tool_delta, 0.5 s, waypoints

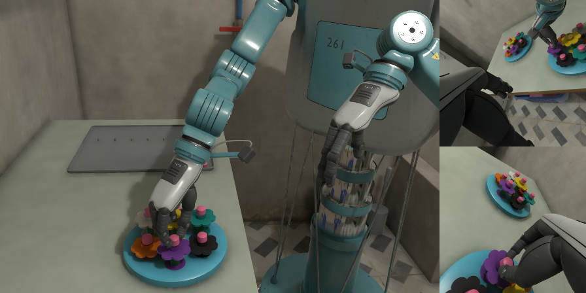R -68 429 510, 0 100 0, -64 0 -77, 5, tips 15 33 124, 16 61 125, 7 45 63. L 214 299 548, 0 100 0, 69 0 72, 96, tips 15 12 123, 21 -106 124, 4 -106 125. Base. Camera 1290, 1 44 90, 100 -2 0

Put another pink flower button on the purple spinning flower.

R500500501500500500508t500493500i500506500m500500502 B500500500
